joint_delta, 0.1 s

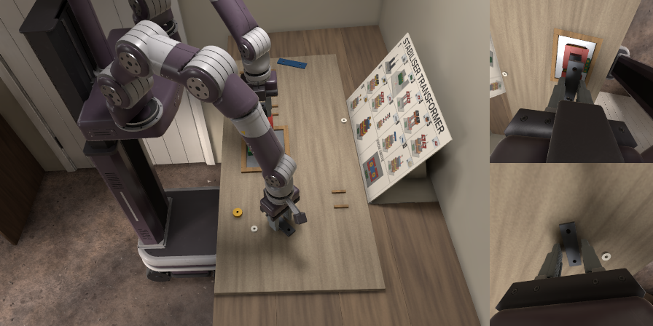R joints 29 40 42 73 0 25 -160, 420 -390 35, -1 0 -100, -75 -66 0, 38. L joints -44 28 28 80 -1 42 -44, 385 -123 186, 4 -2 -100, -100 0 -4, 26. Torso joints 817. Base. Camera 411 -958 1007, -7 62 -78, 100 1 -9

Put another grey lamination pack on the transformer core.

R500507502496500493500500 L503502506504501487497475 B500500500
